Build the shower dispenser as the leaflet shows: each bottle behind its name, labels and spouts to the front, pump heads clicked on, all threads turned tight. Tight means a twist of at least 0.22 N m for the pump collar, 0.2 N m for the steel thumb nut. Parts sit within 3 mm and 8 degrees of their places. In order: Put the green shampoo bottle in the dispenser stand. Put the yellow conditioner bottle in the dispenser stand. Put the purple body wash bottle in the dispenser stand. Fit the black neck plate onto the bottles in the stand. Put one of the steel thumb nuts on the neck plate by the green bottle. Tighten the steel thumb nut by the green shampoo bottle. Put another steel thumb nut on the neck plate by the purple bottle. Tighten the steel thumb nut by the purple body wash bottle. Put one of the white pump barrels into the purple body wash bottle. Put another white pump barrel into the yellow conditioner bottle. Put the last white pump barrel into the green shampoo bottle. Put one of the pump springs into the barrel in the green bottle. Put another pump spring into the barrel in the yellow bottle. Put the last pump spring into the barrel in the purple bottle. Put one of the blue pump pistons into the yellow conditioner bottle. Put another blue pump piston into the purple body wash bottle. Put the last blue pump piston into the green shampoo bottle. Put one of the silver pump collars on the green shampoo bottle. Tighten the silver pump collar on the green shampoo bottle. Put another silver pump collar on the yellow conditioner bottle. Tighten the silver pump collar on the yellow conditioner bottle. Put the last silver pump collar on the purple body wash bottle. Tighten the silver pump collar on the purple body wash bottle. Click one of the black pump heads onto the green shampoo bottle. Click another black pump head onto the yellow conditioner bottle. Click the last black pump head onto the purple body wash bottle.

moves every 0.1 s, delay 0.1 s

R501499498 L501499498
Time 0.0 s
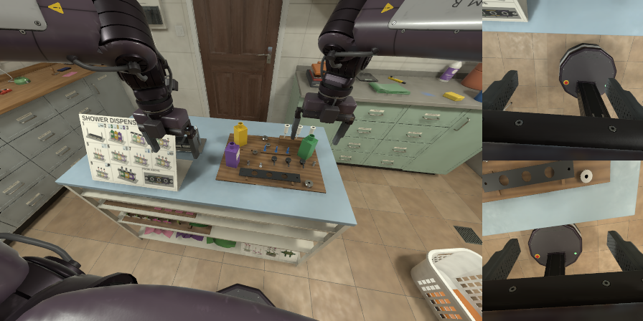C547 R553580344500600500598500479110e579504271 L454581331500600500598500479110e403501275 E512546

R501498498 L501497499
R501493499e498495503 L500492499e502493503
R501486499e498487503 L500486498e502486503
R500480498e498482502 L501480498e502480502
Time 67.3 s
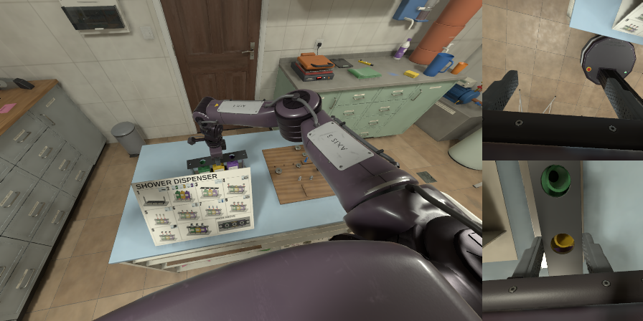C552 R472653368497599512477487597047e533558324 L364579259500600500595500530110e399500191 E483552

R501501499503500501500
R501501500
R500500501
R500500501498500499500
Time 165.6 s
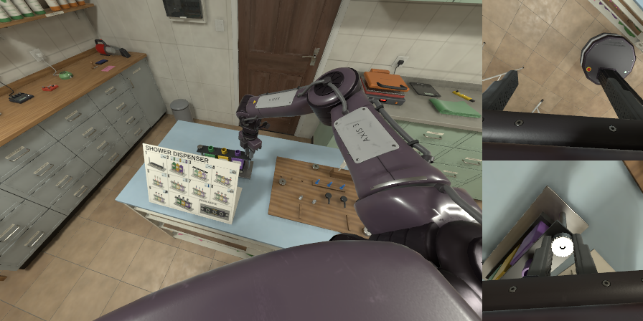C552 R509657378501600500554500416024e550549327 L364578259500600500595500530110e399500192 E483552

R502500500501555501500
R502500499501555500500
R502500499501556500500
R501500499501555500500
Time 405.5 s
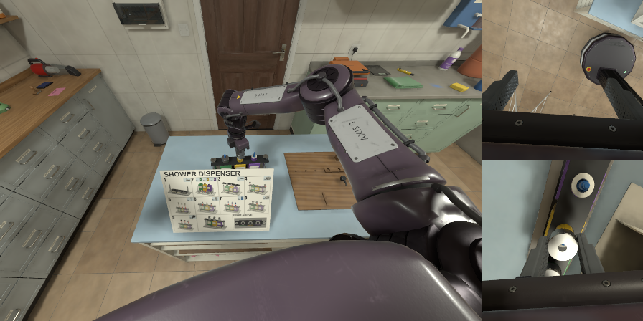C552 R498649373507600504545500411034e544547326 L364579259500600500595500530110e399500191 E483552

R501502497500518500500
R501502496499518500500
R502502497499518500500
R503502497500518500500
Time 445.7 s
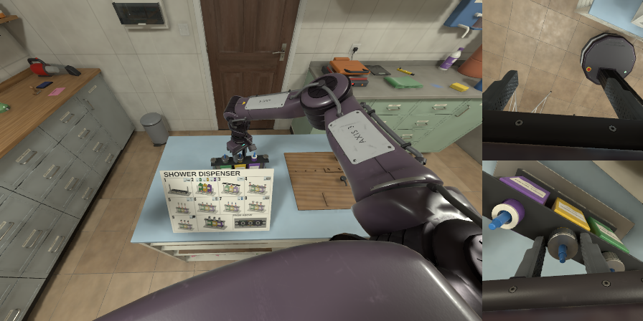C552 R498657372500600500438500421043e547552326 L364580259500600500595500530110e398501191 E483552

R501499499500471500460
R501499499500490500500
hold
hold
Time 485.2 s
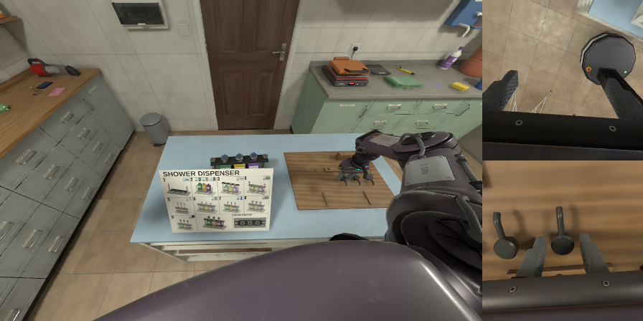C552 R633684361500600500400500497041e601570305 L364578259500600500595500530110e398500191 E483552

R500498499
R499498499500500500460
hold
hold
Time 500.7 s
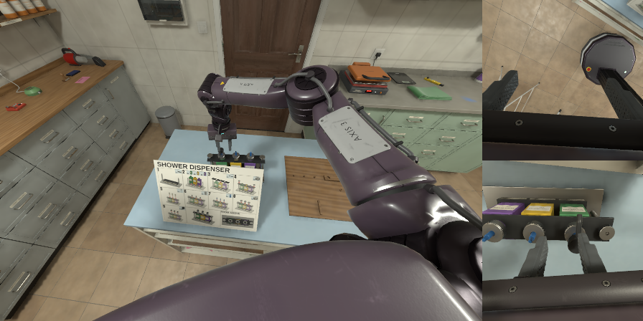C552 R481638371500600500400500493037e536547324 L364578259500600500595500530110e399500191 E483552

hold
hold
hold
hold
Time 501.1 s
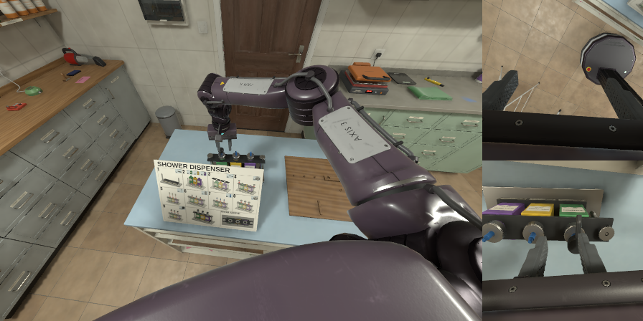C552 R481638371500600500400500493037e536547324 L364578259500600500595500530110e399500191 E483552

hold
R515499496500500500503
R531500494500501500504
R546503492
R557506490500502500500
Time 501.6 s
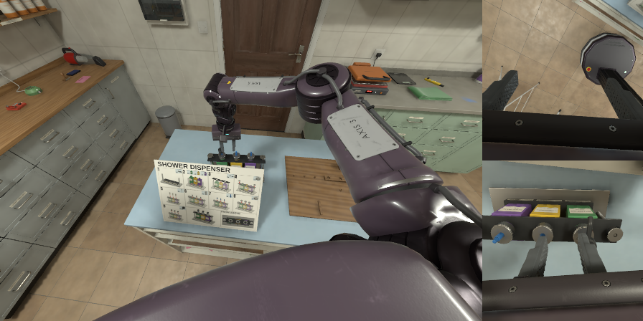C552 R487638370500600500400500493037e544546326 L364578259500600500595500530110e400500191 E483552

R560508489500502501500
R559511489500502501500
R558513489
R557514489499502499500e543501487
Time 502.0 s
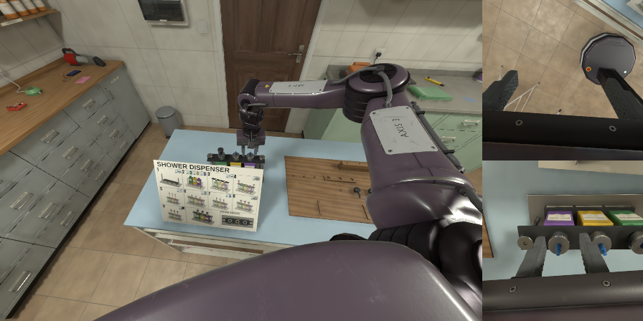C552 R512642365499600501400500496041e568546324 L364578259500600500595500530110e398500191 E483552

R558515490
R558515490500502500500
R558515489500502500500
R559515489500502500500
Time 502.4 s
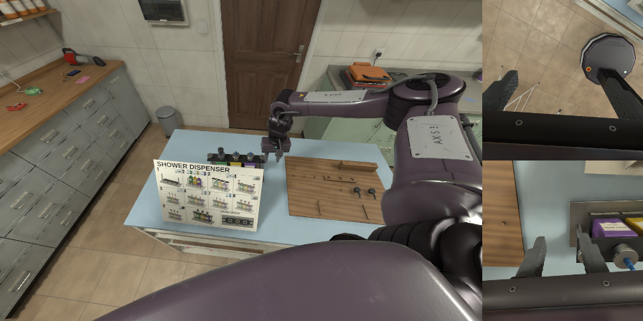C552 R537648361500600500400500499041e588547317 L364578259500600500595500530110e399500191 E483552

R559515490500502500500
R557515490500502500500
R557515490
R558515489500502500500
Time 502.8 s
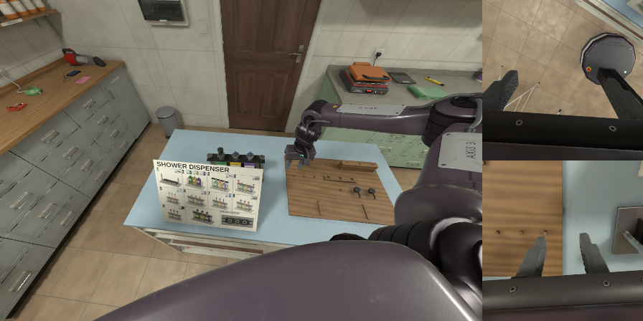C552 R566656357500600500400500502041e606551303 L364578259500600500595500530110e398500192 E483552

R557515490
R557515490500502500500
R557515489
R557514490500502500500
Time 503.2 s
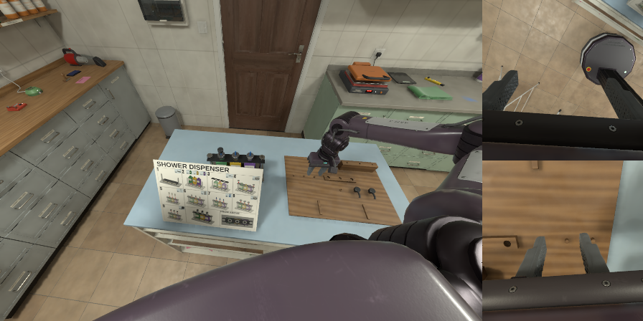C552 R591663353499600500400499505041e615554293 L364578259500600500595500530110e398500192 E483552

R557514489
R556514489501502499500
R557515490501502499500
R556514490500502500500
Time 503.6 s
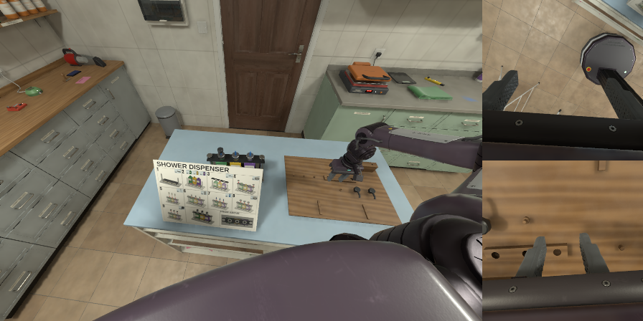C552 R613669349500600500400500507041e617556288 L364578259500600500595500530110e398500192 E483552

R552513490500502500500
R547512491
R535508493
R523504495501501499500
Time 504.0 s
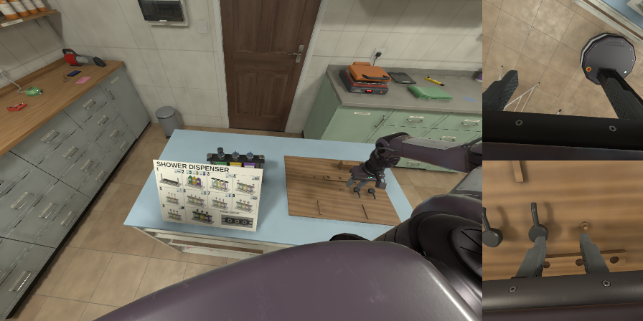C552 R637676345499600500400499509041e616559290 L364578259500600500595500530110e398500192 E483552

R511502497e499506502
Re500505500
R500499499500500500500
hold
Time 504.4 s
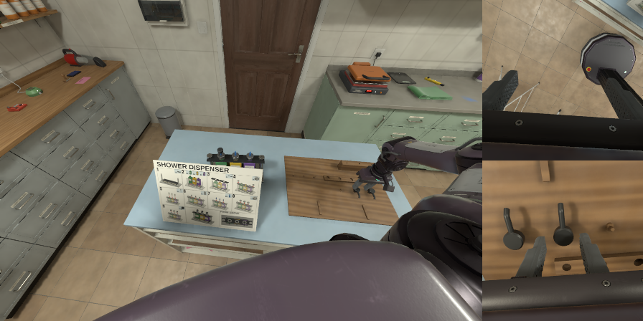C552 R643678344500600500401500510041e616561290 L364578259500600500595500530110e398500192 E483552

hold
hold
hold
R498498498
R497498498
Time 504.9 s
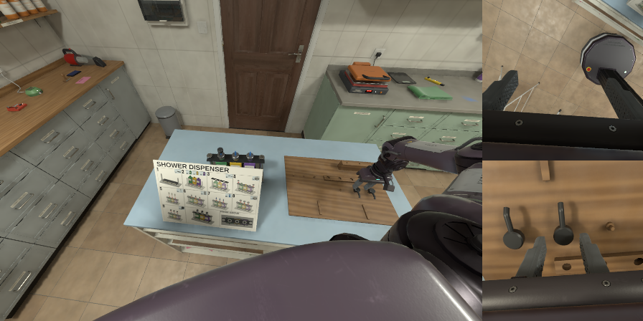C552 R643677344500600500401500510041e615561290 L364578259500600500595500530110e398500192 E483552

hold
R499499499
hold
hold
R500506499
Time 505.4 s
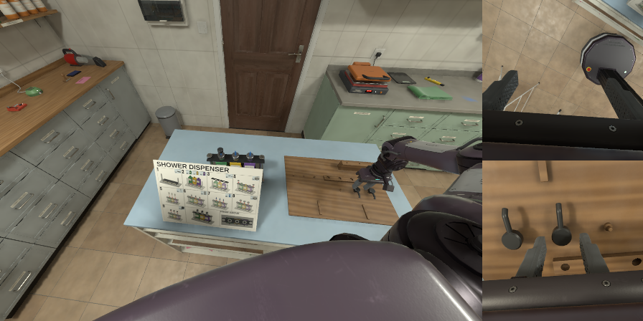C552 R643677344500600500401500510041e616561290 L364578259500600500595500530110e398500192 E483552

R500513500
R499514500
R499511500500500500460
R500506499500500500460
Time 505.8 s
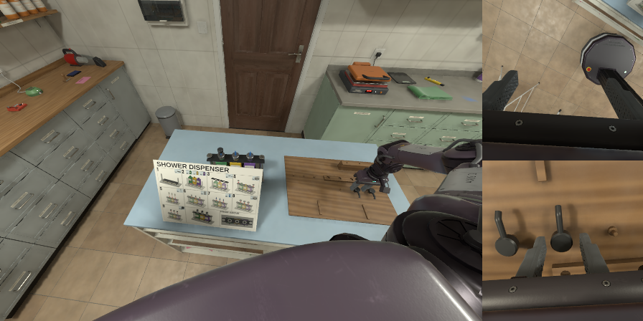C552 R643683344500600500401500510041e614564292 L364578259500600500595500530110e398500192 E483552

R500502498500501500460
hold
R499498499501500500472
hold
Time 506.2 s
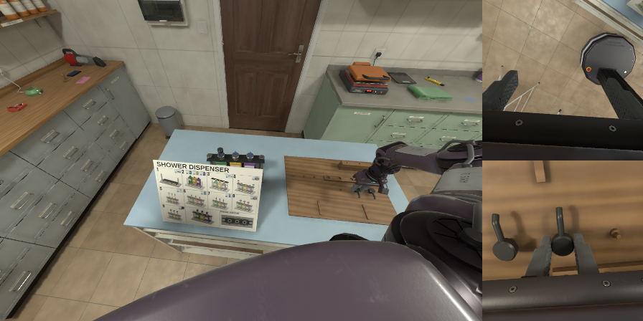C552 R643684344500600500401500511026e613565293 L364578259500600500595500530110e398500192 E483552

hold
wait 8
R499496499
R499493499
R499490499
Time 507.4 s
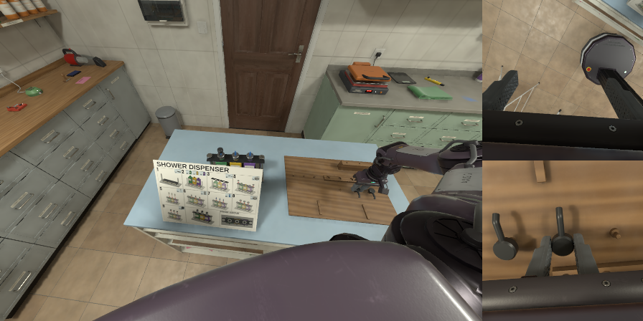C552 R643683344500600500401500511026e613564293 L364578259500600500595500530110e398500192 E483552

R498487499
R492482500
R485478501
R468478505
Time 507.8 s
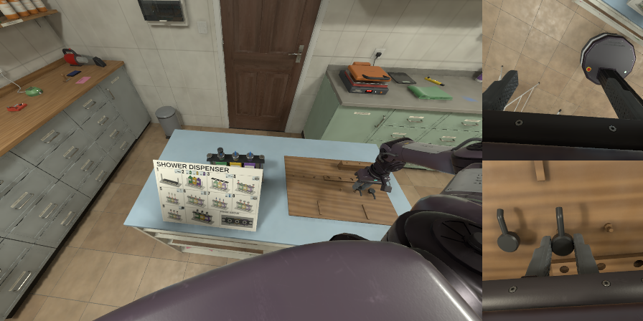C552 R640677345500600501401500511026e617560289 L364578259500600500595500530110e398500192 E483552

R453481507499500500500
R446482509
R445481509500499500500
R445481509500499500500
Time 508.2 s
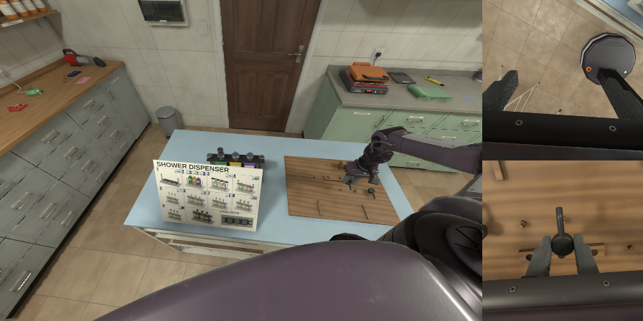C552 R623669348500600500401500511026e618557287 L364578259500600500595500530110e398500192 E483552

R445482509
R445482509
R446482509500499500500e490496518
R446482509e486496523
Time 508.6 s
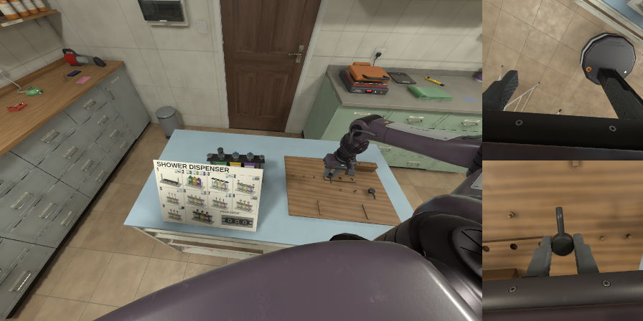C552 R599661353500600500400500510026e616557290 L364578259500600500595500530110e398500192 E483552

R445482509e484496524
R446483508
R446481509500499501500
R446481509
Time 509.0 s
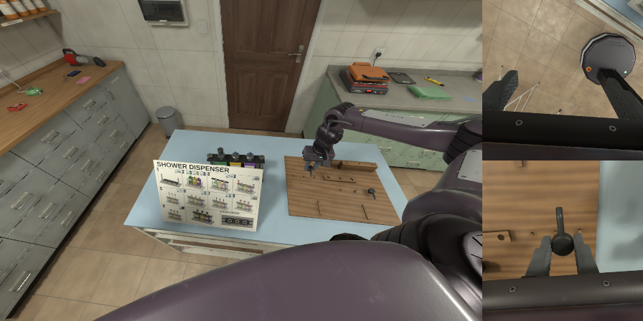C552 R572653358500600500400500509026e608554301 L364578259500600500595500530110e398500192 E483552

R446482509
R446482509500499500500e466491529 Le499500502
R445482509e461485529
R445482509e458481527
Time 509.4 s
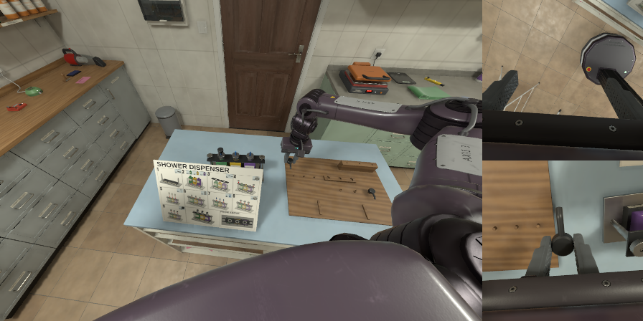C552 R548645362500600500400500507026e594550313 L364578259500600500595500530110e398500191 E483552

R446483509e456484524
R446488509500499500500e451487522
R446494509e448492519
R445497510e445499516
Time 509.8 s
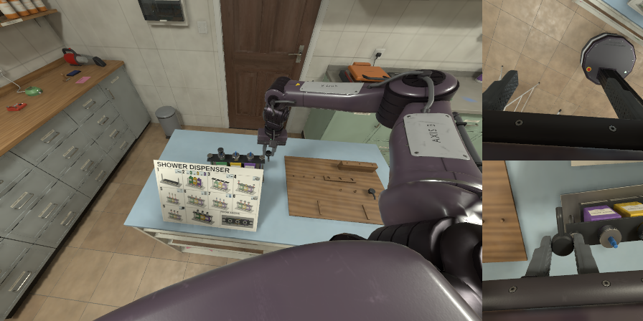C552 R523639366500600500400500506026e574544323 L364578259500600500595500530110e399500191 E483552

R445498510e445503512
R448500508
R454501507500499501500
R466502505
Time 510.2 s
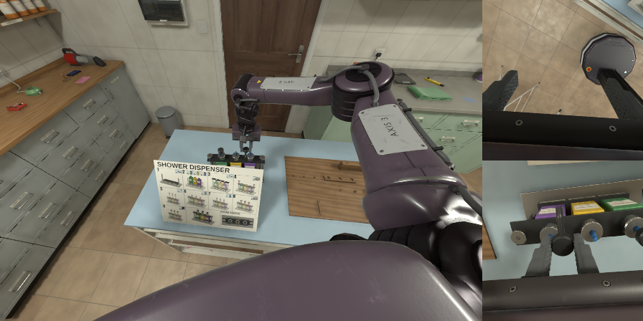C552 R502639370500600500400500506026e557546326 L364578259500600500595500530110e399500191 E483552

R480504503
R492503501501500500500
hold
hold
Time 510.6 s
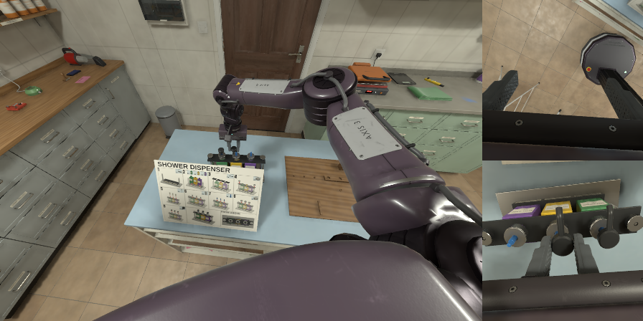C552 R491640372500600500400500505026e545548326 L364578259500600500595500530110e399500191 E483552

hold
hold
hold
R503500499
